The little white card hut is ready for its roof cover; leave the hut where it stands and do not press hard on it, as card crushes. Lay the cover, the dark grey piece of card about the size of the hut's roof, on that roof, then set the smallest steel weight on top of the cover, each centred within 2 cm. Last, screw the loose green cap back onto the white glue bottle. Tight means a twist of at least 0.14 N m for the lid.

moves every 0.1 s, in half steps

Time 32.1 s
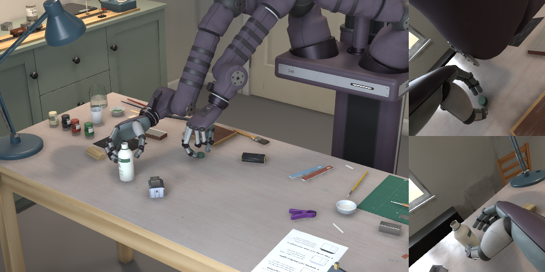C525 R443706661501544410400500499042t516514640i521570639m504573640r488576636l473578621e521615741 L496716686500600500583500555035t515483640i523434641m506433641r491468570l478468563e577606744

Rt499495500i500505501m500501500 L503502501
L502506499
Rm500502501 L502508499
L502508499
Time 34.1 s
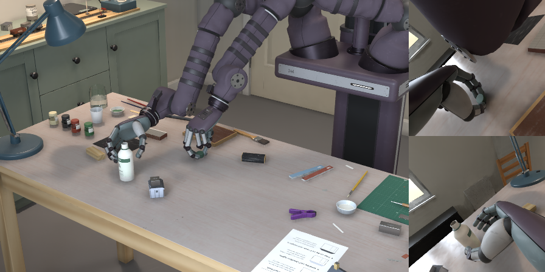C525 R443706661501544410400500499050t515509640i521575640m504575641r488576636l473579621e521615741 L496718686500600500583500555014t515471639i525443640m507442641r491466560l478467554e576608744

L514478492
Rt500495500r500504500 L522460483
L531448473500498500500t504472490r500498499l500498499
L539438464500486500500
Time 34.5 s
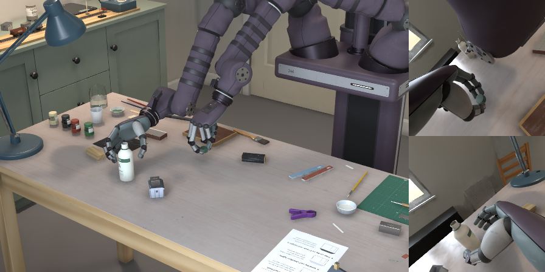C525 R443706661501544410400500499062t515503640i521580640m504581641r488581636l473584621e521615741 L500711682500600500583500556014t515471639i525443640m505443641r491464558l477465552e578601742

L545432454500466500500
L551426448500448500500
L554422441500438500500
L555422436500436500500
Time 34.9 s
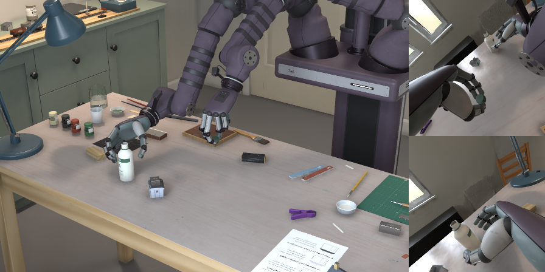C525 R443706661501544410400500499062t515503640i521580640m504581641r488581636l473584621e521615741 L508698673500600500561500579014t515471639i525443640m505443640r491464558l477464552e580597750

L554424434499436498500
R502500492 L550430434499440498500
R502502480 L546436435499442498500
R504504467 L540446440499450498500
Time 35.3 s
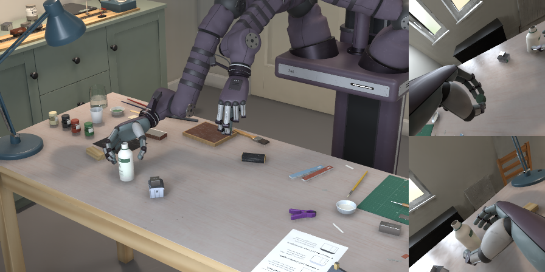C525 R442706660501544410400500499062t515503640i521580640m504581641r488581636l473584621e521616741 L516687662500600500532500595014t515471639i525443640m505443640r491464558l477464552e579600754

R504504463 L532460452499462498500
R504502470t500503500i500499500m500499500r500499500l500499500 L522474469500476500500
R502498483t501507500i500496500m500498500 L511486487500488500500
Rt500510500i500490500m500489500r500489500l500489500 Li495517493
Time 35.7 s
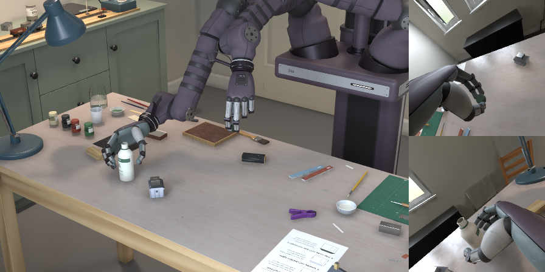C525 R443707654501544410400500499058t515506640i521579640m504580641r488580636l473583621e522619739 L520681655500600500513500599014t515471639i525443640m505443640r491464558l477464552e578602752

R502496499t500509500i500488500m500488500r500488500l500488500
Rt500506500i500488500m500488500r500488500l500488500
Rt500504500i500488500m500488500r500488500l500488500
Rt500497499i500498499m500499499r500495500l500494500
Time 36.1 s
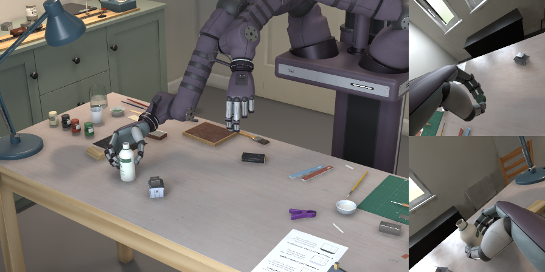C525 R443707654501544410400500499037t515513640i521565641m504565641r488564636l473567621e522619739 L520681655500600500513500599014t516472639i523442640m505443640r491464558l477464552e578602752

Rt501512498i499495497m500499498
R503498501500498500500t502526495i499491496m500498497
Rt502527494i499488496m500494497
Rt502528493i499482495m501488497r500497500l500498500
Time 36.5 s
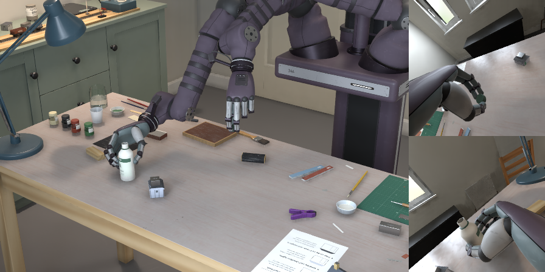C525 R443707654502544410400500498035t516516639i521566640m504566640r488564636l473565621e522619739 L520681655500600500513500599014t516472639i523442640m505443640r491464558l477464552e578602752

Rt501528494i499480495m501486497r500495498l500495500 Lt501472489
Ri499480494r500494498
Rt501529493
hold
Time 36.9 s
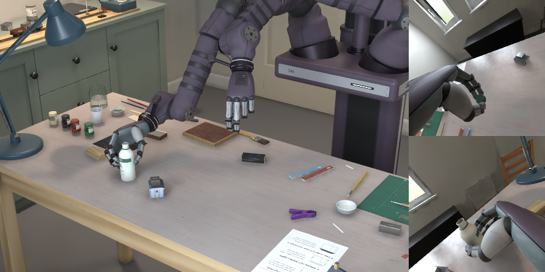C525 R443707654502544410400500498034t516515639i521564641m504564641r487561635l473560621e522619739 L520681655500600500513500599014t515472639i523442640m505443640r491464558l477464552e578602752

hold
R518488503
R538478506
R564476507498494501500 L504498500
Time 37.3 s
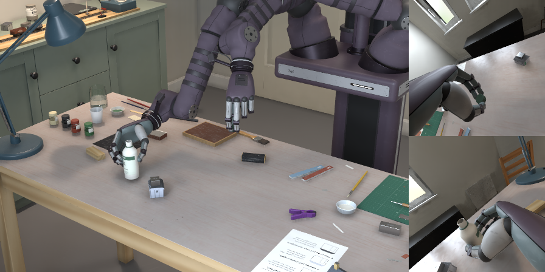C525 R447705655502544410400500498034t516515639i520564641m504564641r487560635l473560621e523616739 L520681655500600500513500599014t515472639i523442640m505443640r491464558l477464552e578602752

R585486511500486500500
R598494513500480500500e496456516
R603496515500478500500
R606496513500476500500
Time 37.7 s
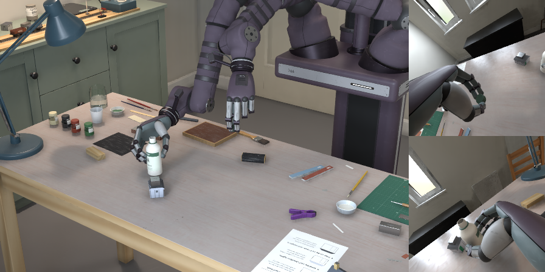C525 R462704657510544411401500488034t516515639i520564641m504564641r487560635l473560621e524607740 L520681655500600500513500599014t515472639i523442640m505443640r491464558l477464552e578602752

R608496512500476500500
R608498512500476500500r501498500
R608498512498476501500
R606498513499476498500
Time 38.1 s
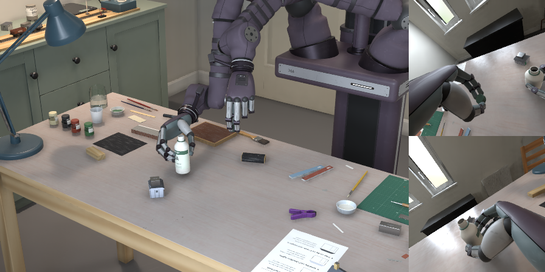C525 R482704659523544413403500474034t516515639i520564641m504564641r488561636l473560621e525601741 L520681655500600500513500599014t515472639i523442640m505443640r491464558l477464552e578602752

R606498513499476498500 L501498502499498503500
R602498513500478500500e499484510 L498500504503490505500t501472491
R595500512500480500500e492490514 L493502508505480509500
R575504510500486500500e485498518 L490504510508474509500
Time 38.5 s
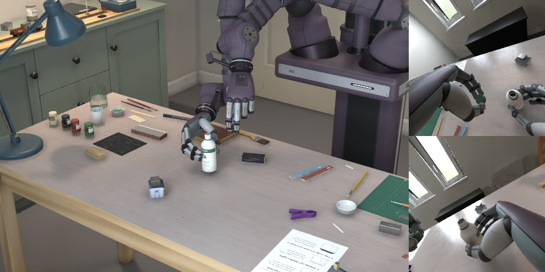C525 R503705662535544418408500460034t516515639i520564641m504564641r488561636l473560621e526597743 L519682656497600502505498600014t513472639i523443640m505443640r491464558l477464552e578603752

R555508508500490500500e480506518 L488506511509470511500
R537512504e480514514 L490508510510470513500t503471489
R527514503e483516510 L490510510508470514500
R515514503e483520507 L490512510508470514500
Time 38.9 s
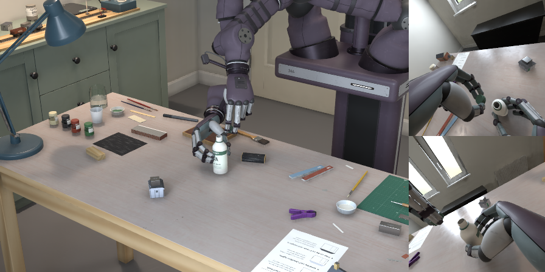C525 R509707662538544419409500458034t516515639i521564641m504564641r488561636l473560621e523598745 L516684658488599506487492599014t513472639i523443640m505443640r491464558l477464552e577606751

R507512500e483518510 L492512509509472511500
Rt500530493m500488495 L495508507507482508500
R504510502
hold
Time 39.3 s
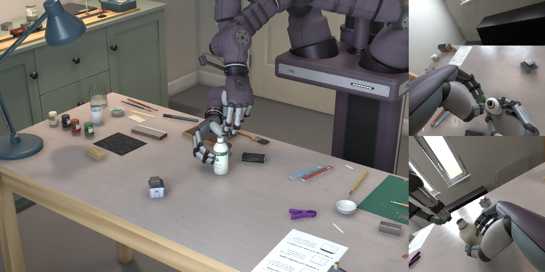C525 R510707662538544418409499458034t516515640i521564641m504564641r488561636l473560621e521600747 L515685660483598508477488597014t513472639i523443640m505443640r491464558l477464552e577608750

Lt505471490m501516492
hold
hold
Rt498530493m500488495
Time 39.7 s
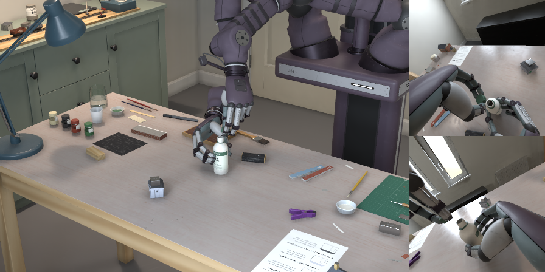C525 R510707662538544418409499458034t516515640i521564641m504564641r488561636l473560621e521600747 L515685659483598508477488597014t514473640i523443640m507443641r491464558l477464552e577608750

hold
Lm499515492e502488492
L504498500e508466482
Le512450472
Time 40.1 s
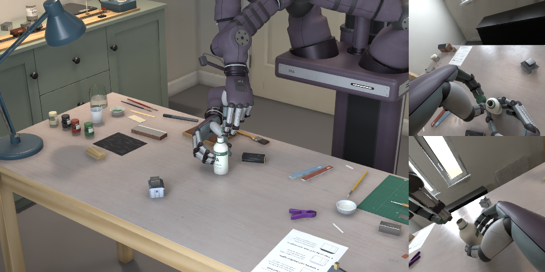C525 R510707662538544418409499458034t516515640i521564641m504564641r488561636l473560621e521600747 L515685659483598508477488597015t515473640i523443640m507443640r491464558l477464552e577605749

Le516444468
Le517448465
Le518452462
Le518456460
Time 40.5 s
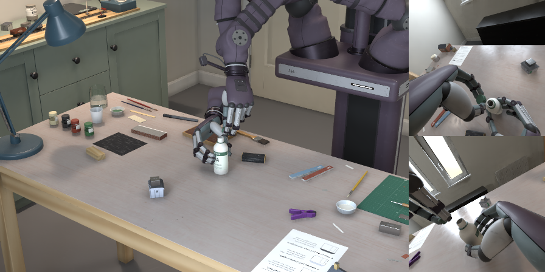C525 R510707662538544418409499458034t516515640i521564641m504564641r488561636l473560621e521600747 L515685659483598508477488597015t515473640i523443640m507443641r491464558l477464552e580596743

Rt497530493i499483494r500498500 Le519458457
Le521458453
Le522462450
L500498500e523466448
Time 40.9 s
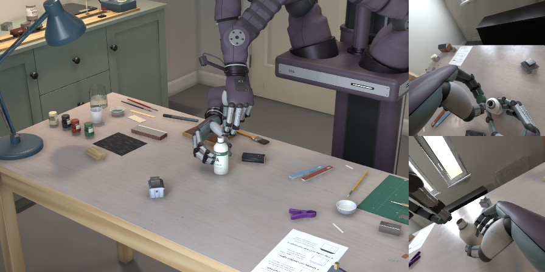C525 R510707662538544418409499458034t516515640i521564641m504564641r488561636l473560621e521600747 L515685659483598508477488597015t515473640i523443640m507443641r491464558l477464552e584588735

Le524470445
Le526472441
Le526476441
L498502504e516490456
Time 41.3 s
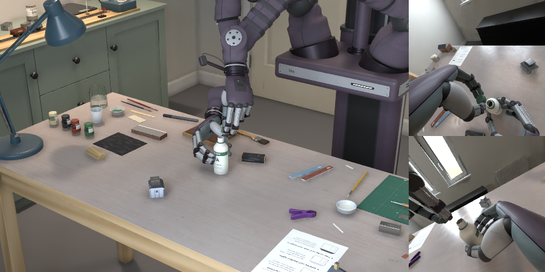C525 R510707662538544418409499458034t516515640i521564641m504564641r488561636l473560621e521600747 L515685659483598508477488597015t515473640i523443640m507443641r491464558l477464552e588582725

L492508507e502506476
L486512508e492516491
L486514508e487520498
L491514505e490516499
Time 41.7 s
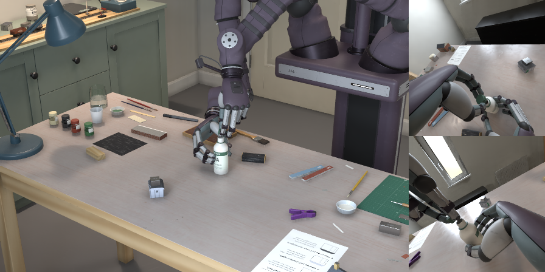C525 R510707662538544418409499458034t516515640i521564641m504564641r488561636l473560621e521600747 L512687661483598508477488597015t515473640i523443640m507443641r491464558l477464552e588584722

L497512502t504470489m498515492e492514498
L500510500e495510499
L501506502e496508498
Rt496530492m500488494 L499502503499500498500e496508500
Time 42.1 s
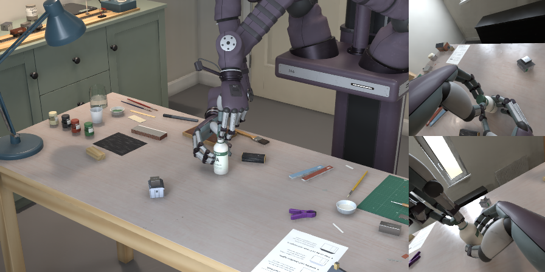C525 R510707662538544418409499458034t516515640i521564641m504564641r488561636l473560621e521600747 L511690661483598508477488597014t515473640i523443640m506444640r491464558l477464552e587586723

L496500505496500498500e494510501
L494500506493500492500e488518507
L492500507490500487500
L493500508487500482500
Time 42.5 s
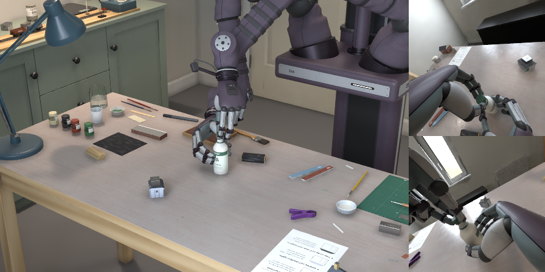C525 R510707662538544418409499458034t515515639i521564641m504564640r487561636l473560621e521600747 L511690661487599505476493597014t515473640i523443640m506444640r491464558l477464552e586588724

L495502507485500481500
R504508502502500499500 L497506506485500481500
L498508504488500484500e483536503
L500508500497500490500e493522488
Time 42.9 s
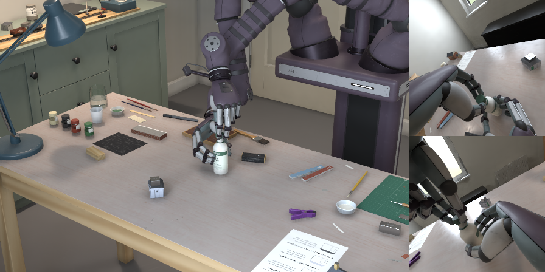C525 R510707662538543418409499458034t515515639i521564641m504564640r487561636l473560621e520600747 L510690662499600496476504597014t515473639i523443640m506444640r491464558l477464552e582594727

L503508498508500498500
L503508498
hold
hold
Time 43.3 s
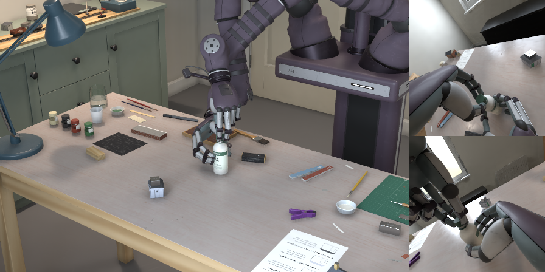C525 R509707662538543418409499458034t515515639i521564641m504564640r487561636l473560621e520600747 L510692662501600499476501597014t516473639i523443640m506444640r491464558l477464552e582595723

L502498499501500502500
hold
L502498499501502502500
L503498501501522502500
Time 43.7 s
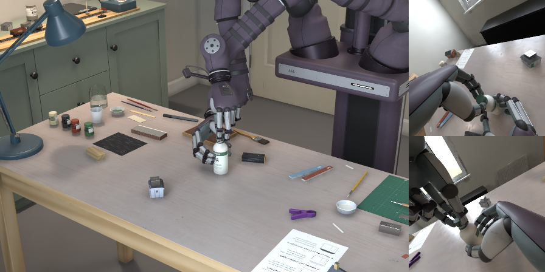C525 R509707662538543418409499458034t515515639i521564641m503564640r487561636l473560621e520600747 L510692662500600499477501597014t516473640i523443640m506444640r491464558l477464552e582595723

L503498501500550500500
L502498499500584500500
L499498498500610500500
L502498499501622502500t501470489
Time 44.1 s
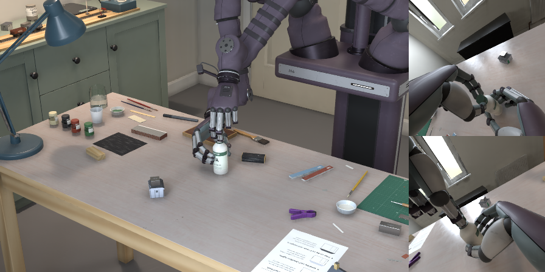C525 R509707662538543418409500458034t515515639i521565641m503564640r487561636l473560621e520600747 L510692661501600499531501595014t516473640i523443640m506444640r491464558l477464552e587585724

L504498502503626501500
Rt496529493i499481493 L505498504503628501500
L504498502503630501500
L501498502501630502500
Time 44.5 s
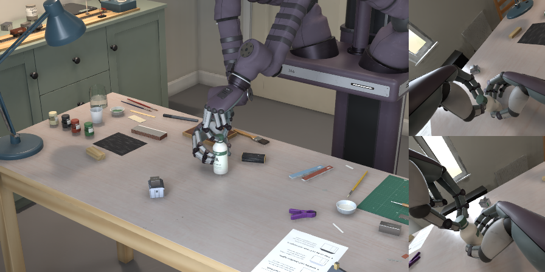C525 R509707662538543418409500458034t515515639i521564641m503564640r487561636l473560621e520600747 L510692662501600499591500543014t515473639i523443640m506444640r491464558l477464552e591581722

L502498499501632502500e514530404
L502498499503632501500
L503498498503632501500
L506500499503618501500
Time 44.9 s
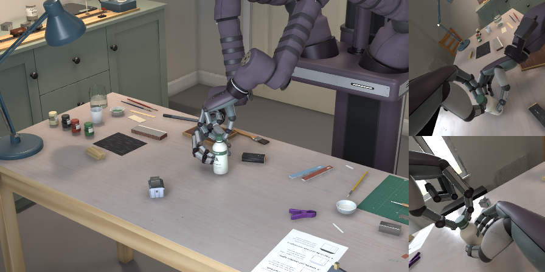C525 R509707662538543418409500458034t515515639i521564641m503564640r487561636l473560621e520600747 L510692662500600498596499471014t515473639i523443640m506444640r491464558l477464552e592588706

L506500499503598501500t501473491i498515494m500513494
L504498500502566499500t500488497i499507498m500506498
L502498499t500501500i500499500m500499500
L500498500502510499500t500502500i499497500m500497500
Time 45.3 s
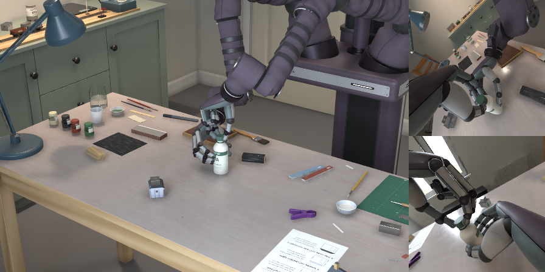C525 R510707662538544418409499458034t515514639i521564641m503564640r487561636l473560621e520600747 L510692662500600499572499431018t515475640i523442641m506443640r491464558l477464552e591600698

Lt500503500i499495500m500495500
Lt500505500i500494500m500494500r500502504l500502503
L503500501t500505499i501497500m500497500r500503507l500503506
Lt500503499r500503508l501503507
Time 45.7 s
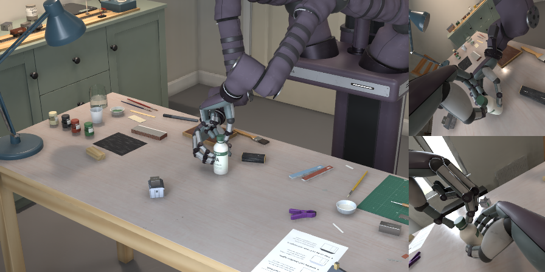C525 R510707662538544418409499458034t515514639i521564641m503564640r487561636l473560621e521600747 L510692662500600500572500430028t515480640i523436641m506437640r491466562l477466556e591601697

Lt499500500r500501506l500501505
Lt500499500m501500500r500501505l500501504
hold
Lt500499500
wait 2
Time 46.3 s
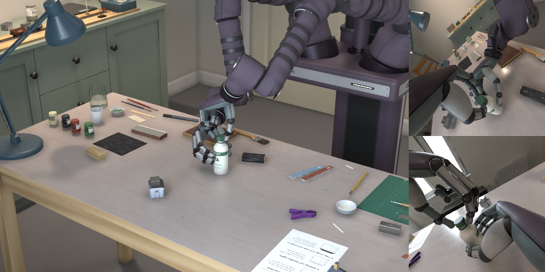C525 R510707662538544418409499458034t515514639i521564641m503564640r487561636l473560621e521600747 L510692662500600500572500431028t515479639i524436641m507437640r491468570l478468562e591601697

L503498501500482500500
L501498502500460500500
L498496501499424503500
L498496501499396503500
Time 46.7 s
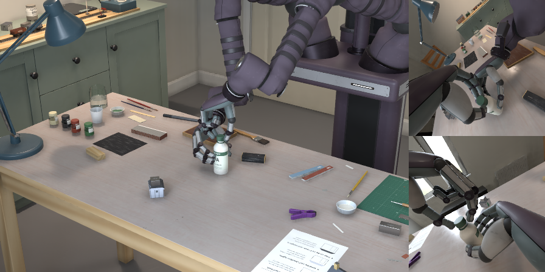C525 R510707662538544418409499458034t515514639i521564641m503564640r487561636l473560621e520600747 L510692662500600500586500449028t515479639i524436641m507437640r491468570l478468562e592594701

L503498501498376501500
L504498502500370500500e499436586
L506500503499368498500
L506500503499368498500
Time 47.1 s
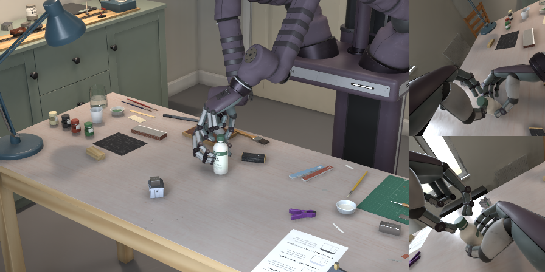C525 R510707662538544418409499458034t515515639i521564641m503564640r487561636l473560621e520600747 L510692661499600501597500525028t514480639i524436641m507437640r491468570l478468562e592581715

L505500501497368499500
L503498501497368499500e479512547
L501498502497368499500
L503498501497372499500
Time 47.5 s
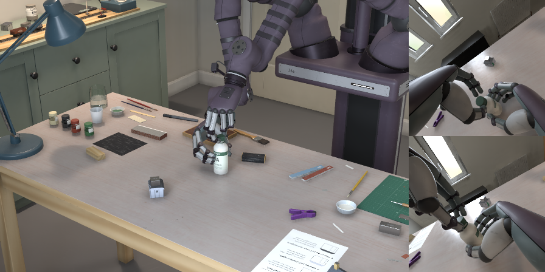C525 R510707662538544418409499458034t515514639i521564641m503564640r487561636l473560621e520600747 L510692661499600500555500583028t515480639i524436641m507437640r491468570l478468562e589582725

L505500504499396498500
L504500507499426498500
L502500503499458498500
hold
